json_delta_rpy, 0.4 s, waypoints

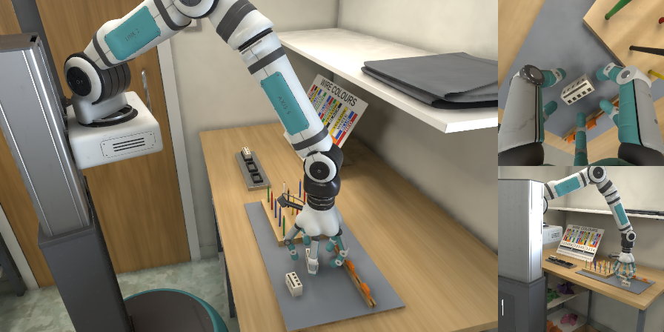R 425 -412 42, 0 1 -100, 89 -45 0, 75, tips 0 -51 147, 49 -16 146, 25 35 147, -25 35 147, -49 -16 146. Base. Camera 23 -912 630, 37 80 -48, 90 -44 -4

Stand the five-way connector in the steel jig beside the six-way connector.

{"arm": {"position": {"x": 0.0, "y": 0.0, "z": -6.0}, "rotation": {"roll": -0.1, "pitch": -0.1, "yaw": 0.0}, "thumb": {"thumb_x": 0.0, "thumb_y": 0.2, "thumb_z": 0.0}, "index": {"index_x": -3.0, "index_y": 1.0, "index_z": 1.0}, "middle": {"middle_x": 0.7, "middle_y": 0.5, "middle_z": 0.3}, "ring": {"ring_x": -0.7, "ring_y": 0.5, "ring_z": 0.3}, "little": {"little_x": 4.0, "little_y": 1.0, "little_z": 1.0}}, "base": {"forward": 0.5, "left": -0.6, "turn_left": 0.0}}
